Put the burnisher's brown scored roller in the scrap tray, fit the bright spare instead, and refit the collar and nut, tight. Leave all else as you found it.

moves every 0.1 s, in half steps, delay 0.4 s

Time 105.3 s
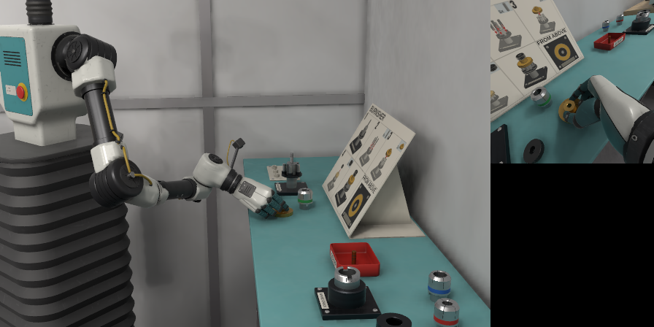C515 R522638641563563545557500418011t515528624i516565625m507543573r490540564l478539558e423601582

Rm500500497r500500497l500500498
hold
Rm500500497r500501497l500501498
hold
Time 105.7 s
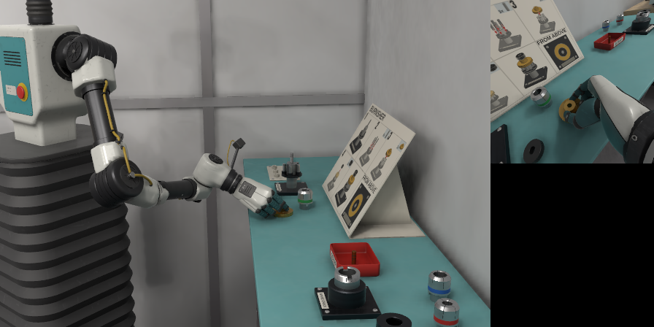C515 R522638641564563545557500418011t515528624i515566625m507543569r490540561l479540556e423601582

hold
R498496504m500501498r499501499l500501498
hold
hold
R499496501m500501499r500502499
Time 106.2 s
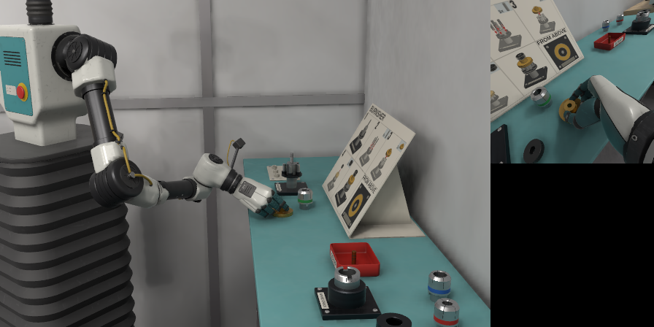C515 R522638641564563545557500418011t515528624i516566625m507543565r490541557l479541552e423601582

R499492501
R499478501
R499462501
R499454501t503507499
R500454503
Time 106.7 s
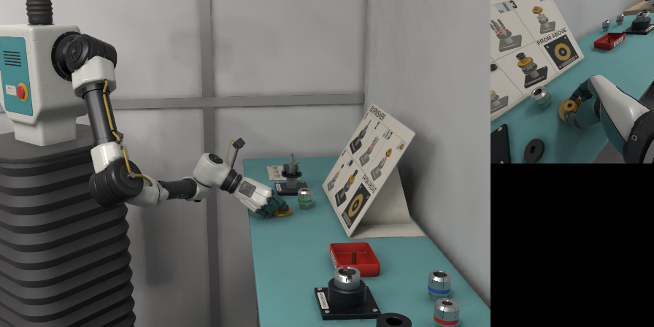C515 R522638641563563545557500418012t514528624i516566625m507545563r490543556l478542551e423601582

R500468503t503509498i501491498
Rt502512497i501489497
Rt501514496i501487496
Rt501516495i502485495
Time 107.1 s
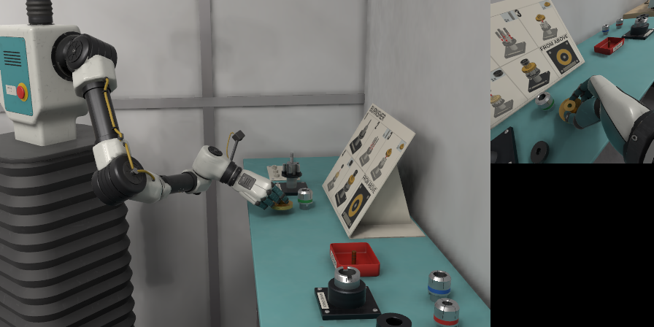C515 R522631641563563545558500418012t515528624i516566625m507545562r490543556l478542551e426598579

Rt502518495i503483495
R500492511t502518494i503482494
R501486524t502520494i503480494
R503474547500498503500
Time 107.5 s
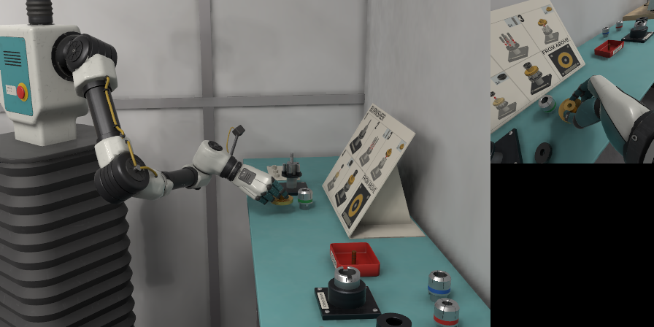C515 R522629641563563545557500418011t515529624i515565625m507545562r490543556l478542551e427597578

R506462571
R511448591501496504500
R515440598501494501500
R518434601500490500500
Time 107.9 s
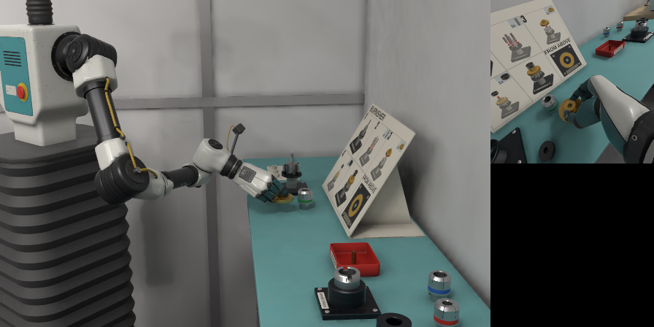C515 R522627644563563545558500418011t515529624i515565625m507545562r490543556l478542551e427600582

R521434601501490499500
R524432601501488499500
R524434598502486496500
R524442596499482496500
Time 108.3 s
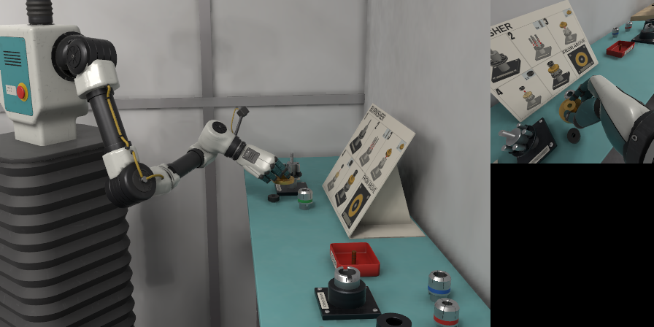C515 R525617662560564548561502421011t515529624i515565625m507545562r490543556l478542551e428609604

R524456590496476496500
R518480568494478497500
R509506536496486498500
R500518508499494499500
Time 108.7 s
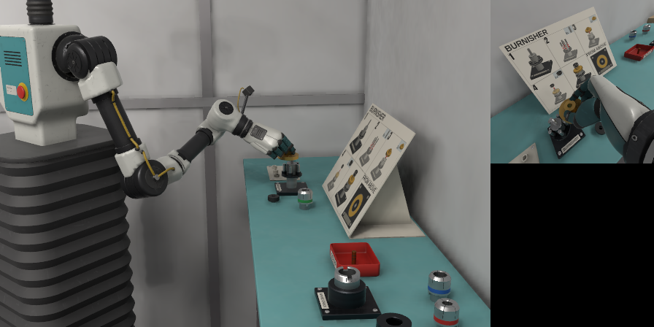C515 R530605682556563553568501427011t515529624i515565625m507545562r490543556l478542551e433611626

R496512498
hold
hold
hold
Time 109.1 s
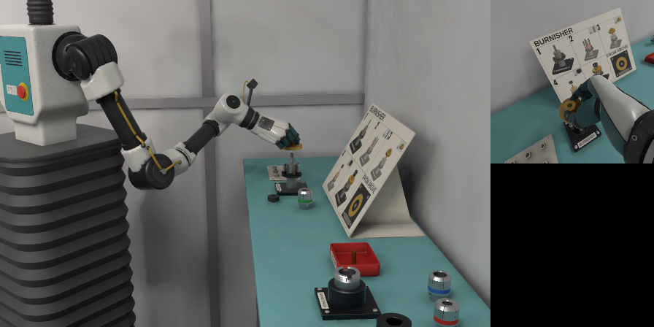C515 R533605692551564557575498434011t515529624i515565625m507545562r490543556l478542551e434610633

hold
hold
hold
R496494498
hold
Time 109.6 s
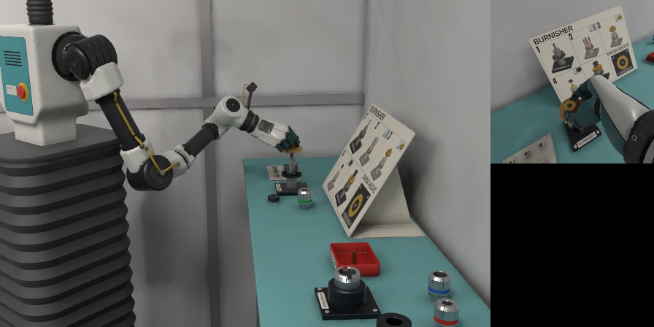C515 R533606691551564557575498434011t515529624i515565625m507545562r490543556l478542551e434610632

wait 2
R497502500
R497510500503500500500
R497516500
R497516500
R497520500
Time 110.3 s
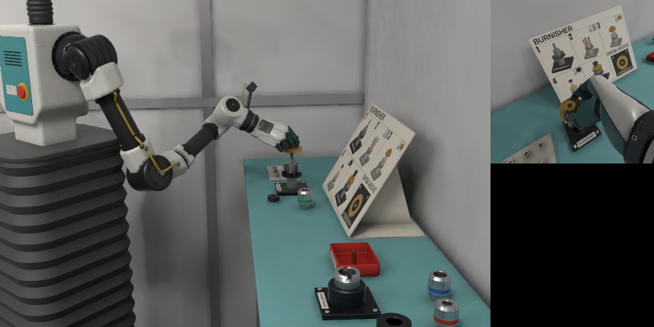C515 R532606691551564557575498434011t515529624i515565625m507545562r490543556l478542551e434610632

R497524500
R497526500
R497526500
R497522500
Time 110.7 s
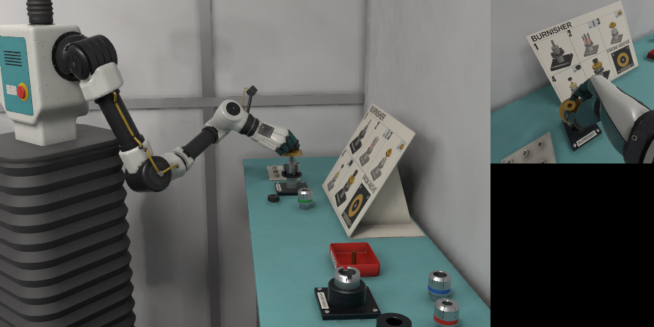C515 R533610691551563558575499434011t515529624i515565625m507545562r490543556l478542551e432611631

R497516500
R497506500
hold
hold
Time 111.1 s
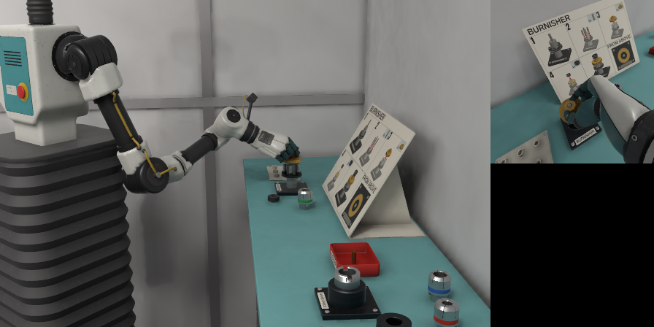C515 R533615691551563558575499434011t515529624i515565625m507545562r490543556l478542551e431611630

R496498501t503514496i503485495
Rt501505499i501495499
Rt500499500i500501500
R497496500t499497500i499503500
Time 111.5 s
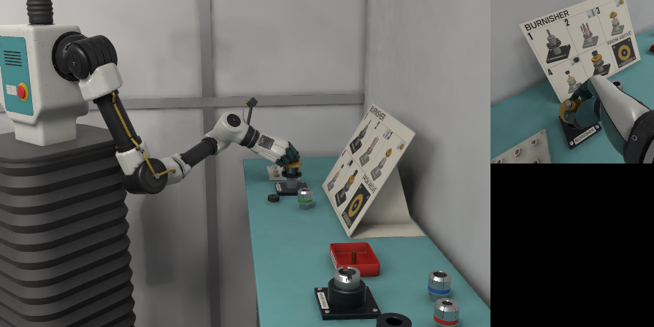C515 R533617691551563558575499434011t515529624i515565625m507545562r490543556l478542551e430612630

Rt500495500i500505500
Rt500493500i500506500m500499505r500498504l500499504
Rt500495500i500504500m500498507l500499503
Rm500499508r500498507l501498506
Rm500500506r500500504l500500503
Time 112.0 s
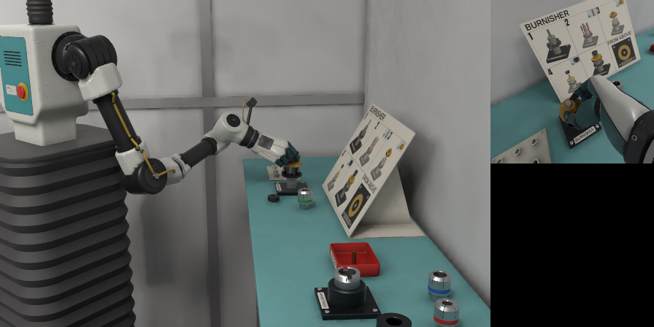C515 R532617691551563558575499434016t515526624i515569625m507545562r490543556l478542551e430612630

Rm500500505r500500504l500500503
Rm500500502r500500502l500500502
Rm499500502r500500502
Rr500500502
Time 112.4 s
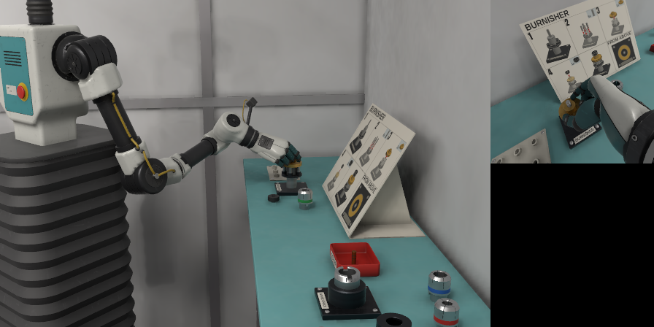C515 R532617691551563558575499434022t515521624i515573625m507544571r490541562l478540556e430612630

Rl501500501
R493490496r500499501
R485476487
R477462472496496501500l500499501
R469452458486490505500
R467456454473478509500
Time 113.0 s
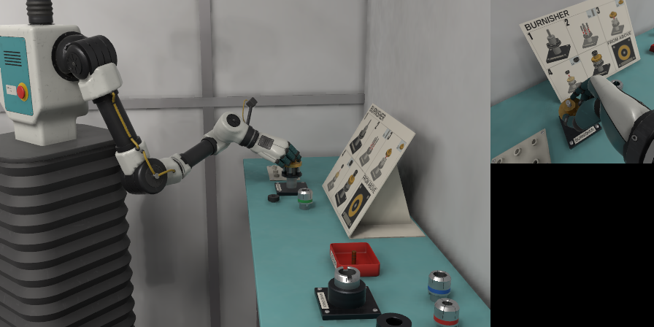C515 R532617691551563558575499434022t515521624i515573625m506543574r490541566l479540559e430612630

R473474457460468516500
R483490467458466517500
R488494476464472514500
R490496487476482509500
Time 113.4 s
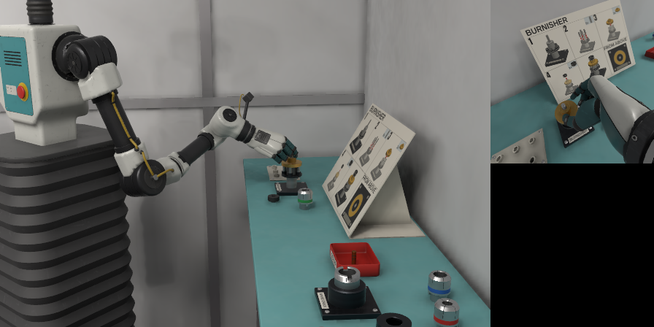C515 R528611685547568556578497438022t515521624i515573625m506543574r490540566l479539560e432611622

hold
hold
hold
hold
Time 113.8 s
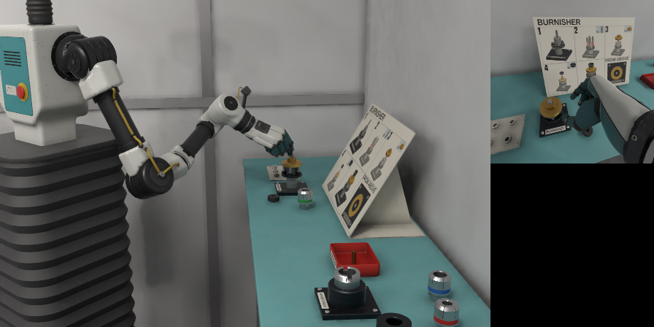C515 R524610678530584545590492456022t515521624i515573625m506543574r490540566l479539560e438608614

R500496500
hold
Rt500499501i500501501m500500501
Rt500492502i501509502m500501512
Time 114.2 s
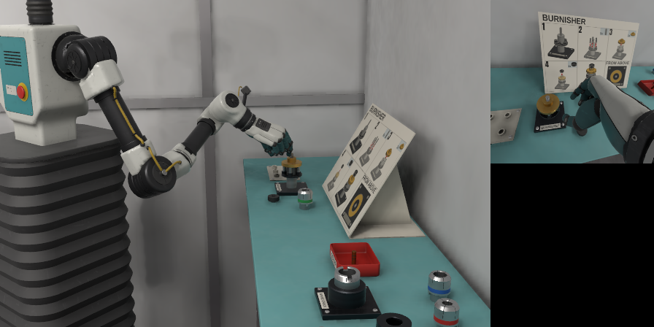C515 R524610678528586543591492458022t515521624i515573625m506543574r490540566l479539560e438608614

Rt500481501i502520501m499513533
Rt500473499i504524499m498544547
Rt500475497i507522497m499557537
Ri507513497m501544516
Rm502525502
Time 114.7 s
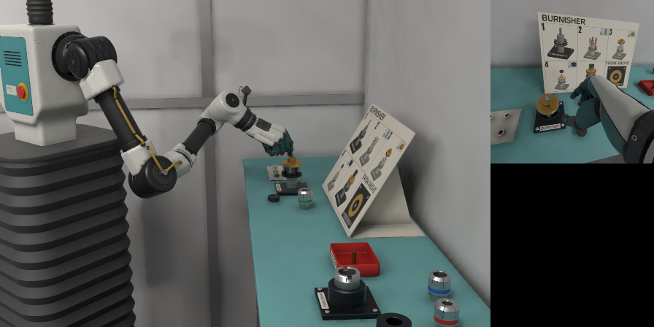C515 R524609678528586543590492458030t515516626i515579627m506543582r490540566l479539560e439608614

Rm502510499
Ri500501500m501506500
hold
hold
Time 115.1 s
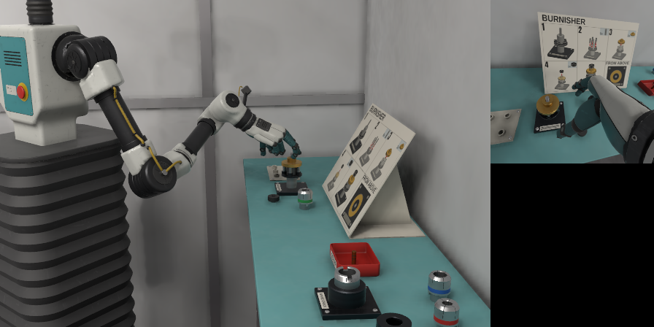C515 R524609678528586543590492458096t515489623i523604624m505598626r490540566l479539560e439608614

hold
hold
hold
R494506497494494503500t500514502i500487502m500490500
R493514493486490505500t500517502i500484502m500488500
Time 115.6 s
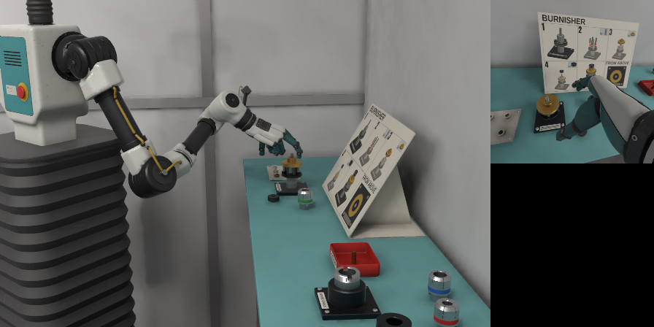C515 R524609678528586543590492458096t515488623i524606624m506607625r490540566l479539560e439608614

R492520488481486507500t500515501i500487501m500489500
R492520488481486507500t500510500i500491500m500488500
R492522488480484508500t500509500i500492500m500488500
R492522488480484508500t500506500i500491500m500488500
R493522487480484508500i500492500m500495500
R492522488480486508500t500502500i500497500m500495500
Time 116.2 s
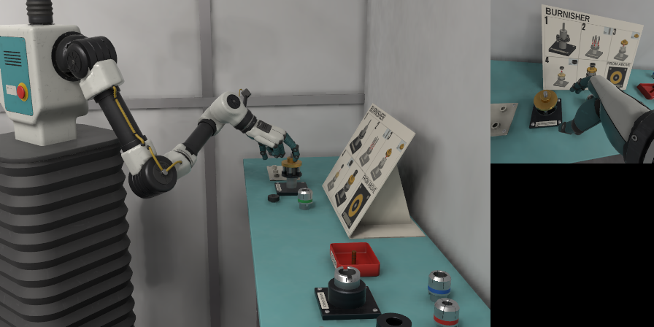C515 R523613676522590537593491465072t515505625i523590626m506594626r490540566l479539560e439607612

R492522488481486507500t500502500i500498500m500496500
R492522488481486507500t500503500
R492522488480484508500t500500499i500498499
R492522488480484508500t501508499i500495499m500495499r500500499l500501499
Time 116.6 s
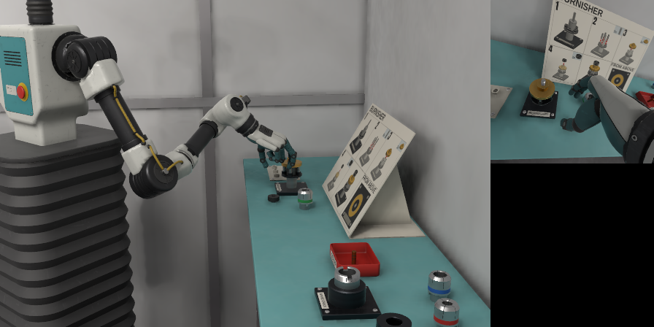C515 R521618673514595527597492477054t515511625i523580626m506582626r490540566l479539560e440606611

R492522488480484508500t500502500i500500499m500500499r500500501l501500500
R492522488481486507500i500501500m500501500r500500501
R492520491481486507500l500500501
R492518491484488507500t500499500
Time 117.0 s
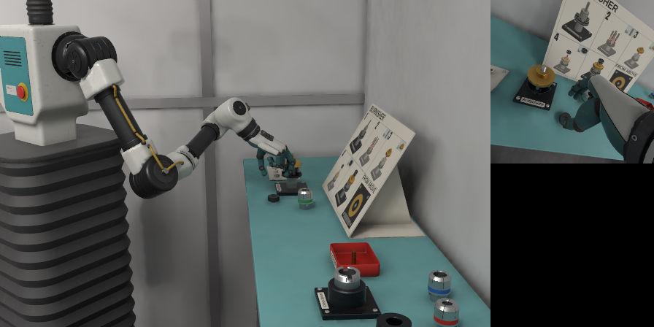C515 R520623670507599515599495487049t515514624i523578626m506578626r490540566l479539560e440606610

R495510494490492504500
Rr500500499
hold
hold
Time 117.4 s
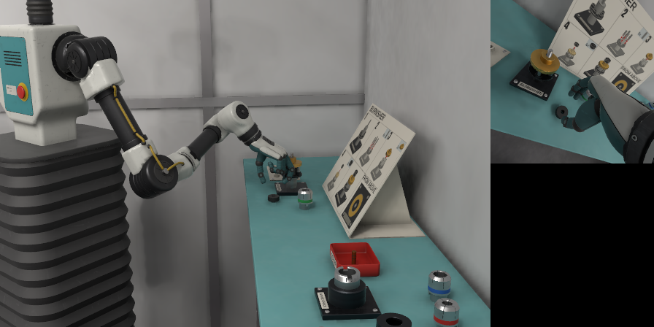C515 R518628667501600503600499498047t515516625i523578625m506578625r490540567l479539560e440606611

R497514503
R497530503
R499540501
R499536501
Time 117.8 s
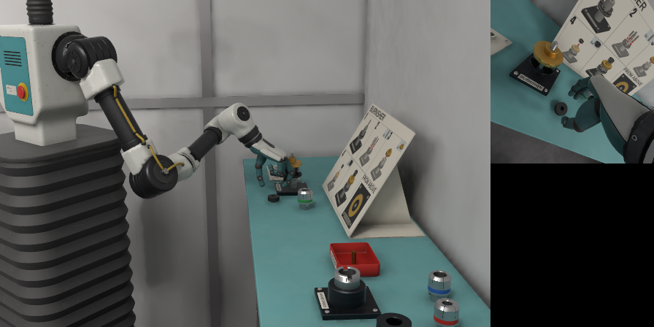C515 R518629666500600500600500500047t515516624i523578625m506578625r490540566l478539560e440606611

R499532501
R499524501
R499514501
hold
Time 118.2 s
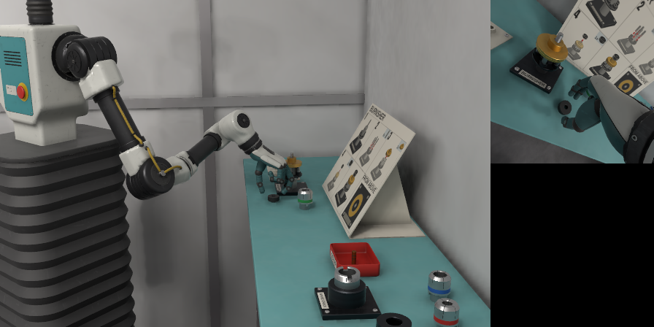C515 R518636666500600500600500500047t515516624i523578625m506578625r490540566l478539560e437608612

hold
hold
Rt500511500i500489500m500489500
Rt501511499i500495500m500495499r500500499l501500499
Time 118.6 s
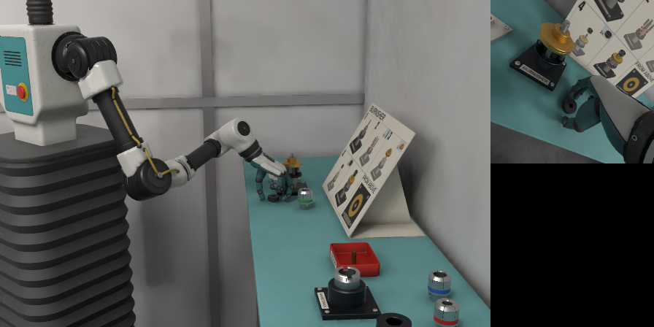C515 R518640666500600500600500500047t515516624i523578625m506578625r490540566l478539560e435609612

Rt500504500i500497500m500496500r500500501
Rt500503500i500496500m500496500
Rt501514496i499490498m500491498r500500499l500500499
Rt500503500i500496500m500496500r500501500l500500501
Rt501511497i500495498m500495498r500500498l500500499
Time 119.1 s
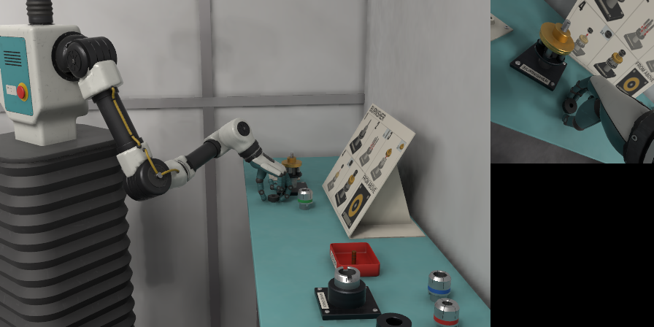C515 R518640666500600500600500500032t515524624i523571625m506572625r490540565l479539560e435609612

Rt502521493i499490497m500491496r500500497l500500497
Rt502527491i498487496m499488495l501500497
Rt502525492m499489496r500500497l501500497
Rt502525492i498486497m499488496r500500497l501501498
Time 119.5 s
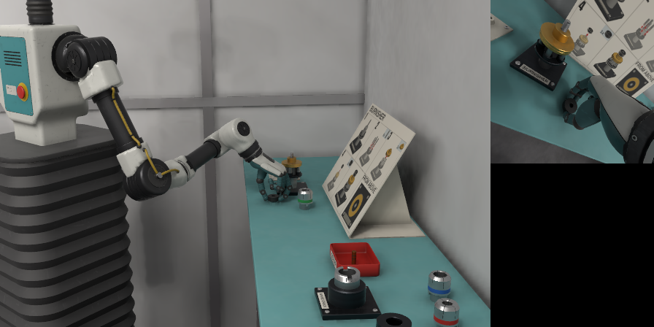C515 R518640666500600500600500500028t515525624i524569625m506569625r490540566l479539559e435609612

Rt502524492i499487497l500500498
Rt501522493i499488497m500490497r500500497l500500498
Rt501518494i499490497m501492497l500500498
Rt501515496i499492498m501493498r500501497l500501498
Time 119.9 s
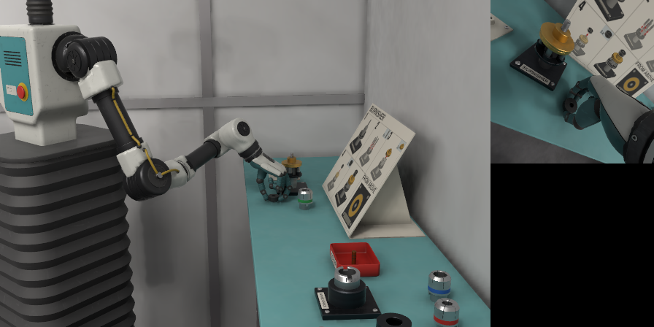C515 R518640666500600500600500500026t516527624i523569625m505568624r490540562l479539556e435609612

Rt500512497i499493498m501494498l500501498
Rt500511497m500495498
Rt500510498i499494499r499501499l500501499
Ri499495499m500496499
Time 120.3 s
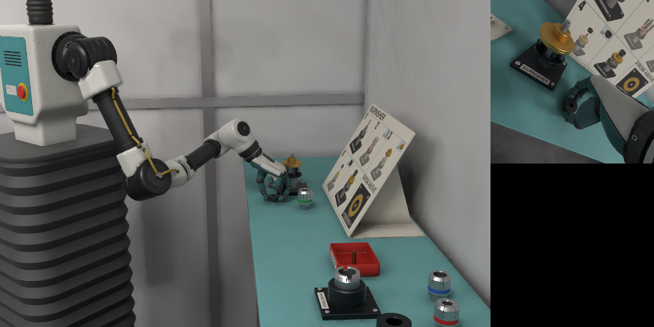C515 R518640666500600500600500500026t515527624i524568625m506568625r491540559l479540553e435609612

Rt501513497i498493499m500494499r499501499
Rt501514496r500502499
Ri499492498m500493498
Rt501512497i499493498m500494498
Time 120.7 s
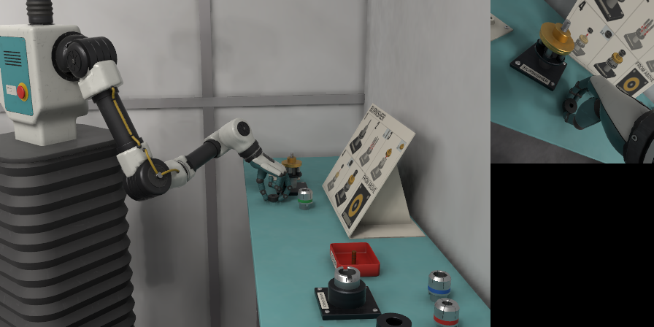C515 R518640666500600500600500500027t515526624i524568625m506568625r490541557l478541551e435609612

R499494501t501510498i499494498m500495498
R499480501i499494499
R499462501t501511498
R499452501t501513497i499493499m500494498
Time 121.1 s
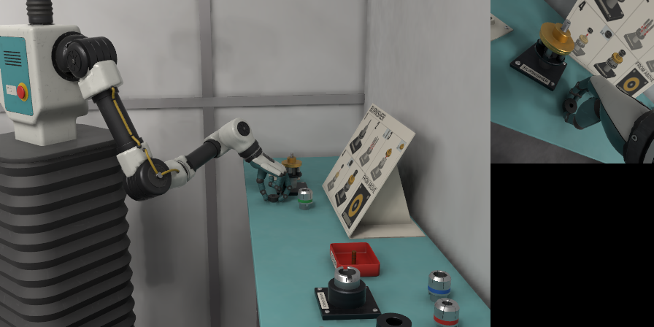C515 R518640666500600500600500500027t515526624i524568625m506568625r490543556l478541551e435609612

R500454500m500495498
R499470501t501511498i499494499m500495499
R499486501t501509498i499495499m500496499
Rt501508498m500497499
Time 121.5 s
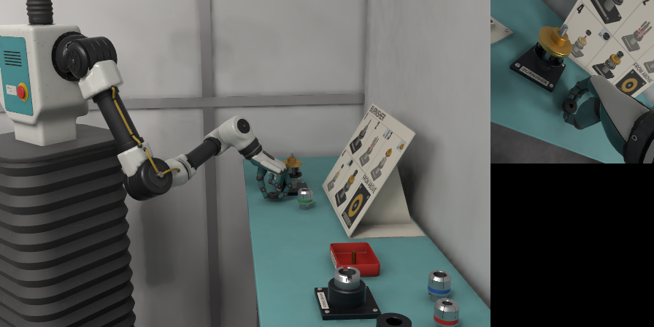C515 R518636666500600500600500500027t515526624i524568626m506568625r490543556l478541551e437608612

Rt501506499i500496499m500497499r500500501
Rt501505499i500497499m500498499r500499502l500500501
R500492503500494500500t501504499r500499503l501499502
R501484507500484500500l501499503
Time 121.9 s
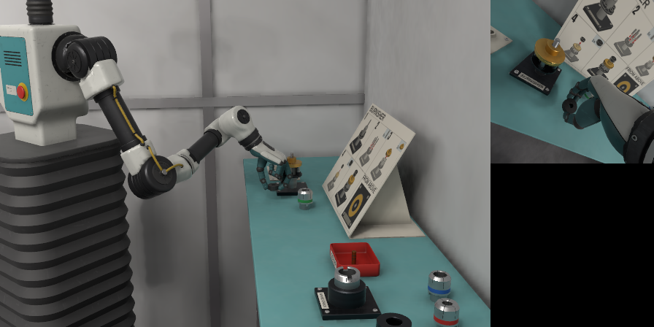C515 R518631667500600500600500500027t515526624i523568626m506568625r490543556l478541551e439607612

R504472516499468499500t500508498i499496499m500497499
R509458524499452499500t501512498i499494499m500496499r500500499l500501500
R516444534500440500500t501516496i499492498m500494498l500501498
R523432542500436500500m500493498r500501498
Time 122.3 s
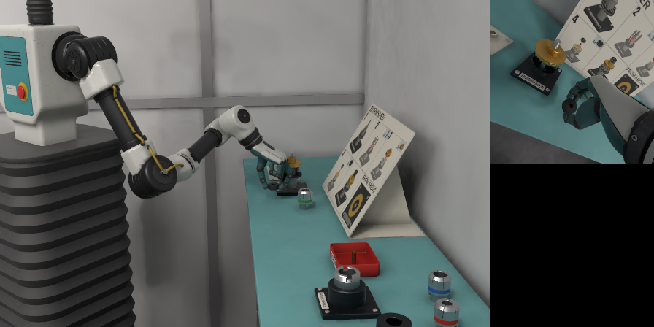C515 R518630667500600500600500504028t516525624i524568625m506568625r490542559l479541553e440606611

R527428549499434499500t501513497m500494498r500501498l500500498
R531426553500434497500t501511497i499493498
R532430555500434497500t501510498i499494499m500495499
R534436553501434499500t500509498i499495499m500496499
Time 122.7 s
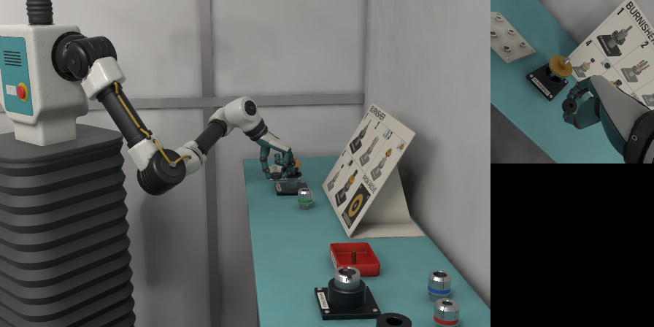C515 R521621673500600499592500540027t516526624i524568625m507568625r490542558l478541552e449600607

R531446550500434500500r499500499l500501500
R528460545500434500500t500508498m500497499
R521478537501436501500i499495499
R513496529501438501500t501507499i499496499r500500501l501500500
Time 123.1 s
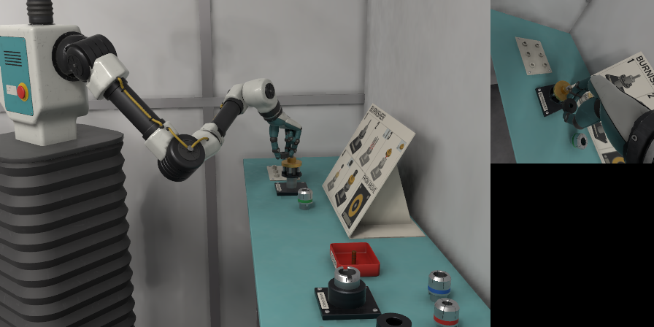C515 R528608683502600499566499576027t516526624i524568626m507568625r490543557l478541551e460592613

R505510517501448501500l501499501
R500522508501464501500t501509499i499495499
R497522503500482500500t500508498
R497512500t500507498i499496499
